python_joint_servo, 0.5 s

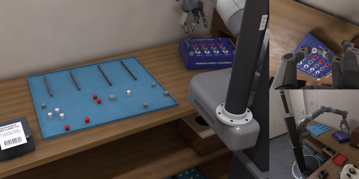R joints -3 64 -36 54 9 81 18, 777 -172 938, 2 -4 -100, 38 -92 5, 15, tips 0 -20 175, 30 97 176, 0 18 177, -30 98 176. Torso joints 786. Base. Camera -567 600 1549, 79 -28 -55, -33 -94 0
arm.servo_j([-0.055, 1.115, -0.632, 0.945, 0.158, 1.419, 0.312])
arm.gripper.move(0.015)
arm.move_thumb(0.000, -0.020, 0.175)
arm.move_index(0.030, 0.097, 0.176)
arm.move_middle(0.000, 0.018, 0.177)
arm.move_ring(-0.030, 0.098, 0.176)
torso.move(0.786)
base.move(0.000, 0.000, 0.000)

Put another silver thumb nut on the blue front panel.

arm.servo_j([-0.045, 1.147, -0.621, 0.930, 0.173, 1.400, 0.321])
arm.gripper.move(0.000)
arm.move_thumb(0.000, -0.010, 0.171)
arm.move_middle(0.000, 0.002, 0.171)
arm.move_ring(-0.030, 0.097, 0.176)
